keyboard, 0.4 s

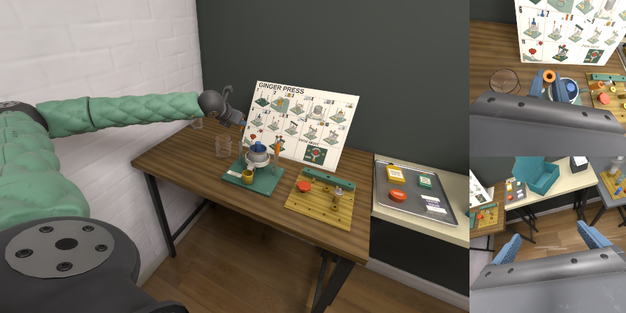R 683 196 -138, 33 65 69, 88 6 -47, 110. L 27 396 802, 51 62 59, 75 0 -66, 18. Base. Head 41 35. Camera 613, 0 58 82, 100 0 0

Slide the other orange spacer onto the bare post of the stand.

L> d1 f11 x6
